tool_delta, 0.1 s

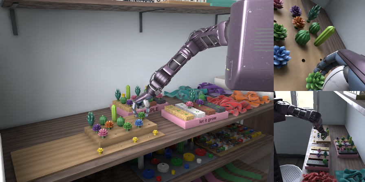R 13 381 995, 0 100 0, -97 0 23, 32, tips 13 15 104, 20 59 105, 5 60 105, -8 34 51, -17 33 46. Base. Camera 1227, -1 26 97, 100 2 0

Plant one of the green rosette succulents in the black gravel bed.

R500500466500500500485t501516497i499492499m500493499r500500498l500501498 B500500500
